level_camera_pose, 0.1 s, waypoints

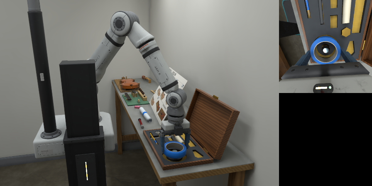R 145 522 914, 0 100 0, 97 0 23, 99. Base. Camera 582, 0 29 96, 100 1 0
R536631479500600500597500523099 B500500500

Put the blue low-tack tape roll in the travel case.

R536635478500600501597500523095
